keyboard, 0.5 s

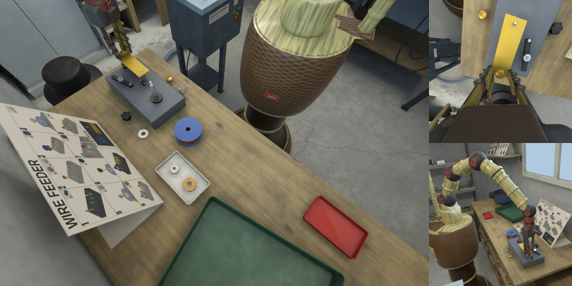R -342 543 649, -1 100 0, -43 0 -90, 34. Camera 1438, 2 90 44, 100 -2 0

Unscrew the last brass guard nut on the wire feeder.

> k1 e50
